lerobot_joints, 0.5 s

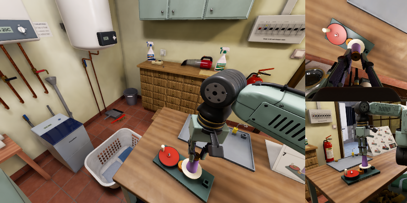R joints 74 112 -56 134 130 -96 48, 495 19 994, 0 0 -100, 37 -93 0, 25. Torso joints 606. Base. Camera 234 43 1354, 72 40 -57, 49 -87 0
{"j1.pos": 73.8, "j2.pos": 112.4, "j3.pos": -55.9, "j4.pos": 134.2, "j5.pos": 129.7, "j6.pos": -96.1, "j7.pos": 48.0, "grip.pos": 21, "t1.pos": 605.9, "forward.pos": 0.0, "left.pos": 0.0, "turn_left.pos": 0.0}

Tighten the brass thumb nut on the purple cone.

{"j1.pos": 73.9, "j2.pos": 112.2, "j3.pos": -55.8, "j4.pos": 134.3, "j5.pos": 129.8, "j6.pos": -96.2, "j7.pos": 55.7, "grip.pos": 0, "t1.pos": 606.1, "forward.pos": -0.1, "left.pos": -0.1, "turn_left.pos": 0.0}
